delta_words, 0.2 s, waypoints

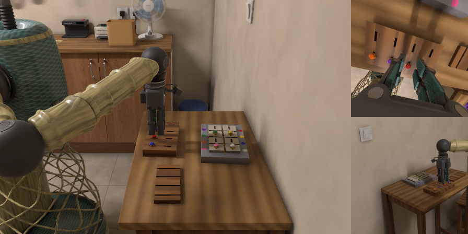R -65 501 927, 0 100 0, -6 0 -100, 30. Camera 571, 0 45 89, 100 0 0

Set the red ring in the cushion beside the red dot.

R left 1 down 11
